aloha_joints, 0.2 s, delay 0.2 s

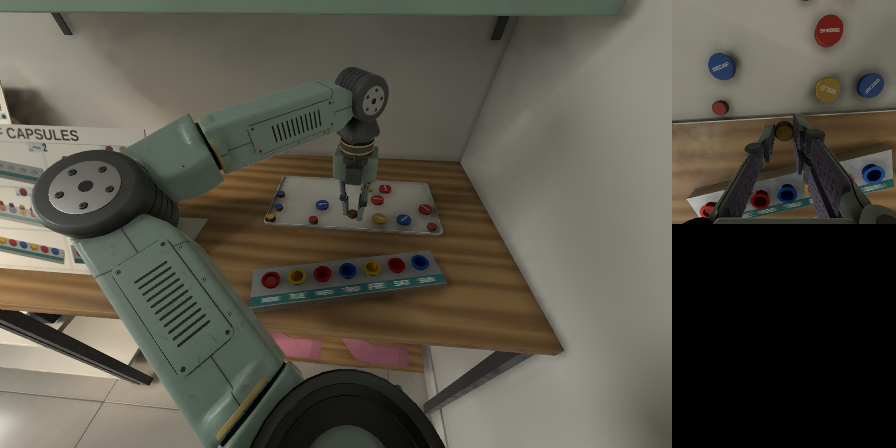R joints -61 111 76 109 66 95 -49, 667 14 878, 1 0 -100, -5 -100 0, 22. Torso joints 515. Base. Head 6 45. Camera 237 9 1247, 71 8 -70, 11 -99 0
[-1.064, 1.944, 1.322, 1.894, 1.147, 1.663, -0.849, 0.18, 0.515, 0.000, 0.000, 0.000, 0.105, 0.777]

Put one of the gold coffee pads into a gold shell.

[-1.215, 1.867, 1.205, 2.045, 1.137, 1.744, -0.463, 0.00, 0.515, 0.000, 0.000, 0.000, 0.106, 0.776]
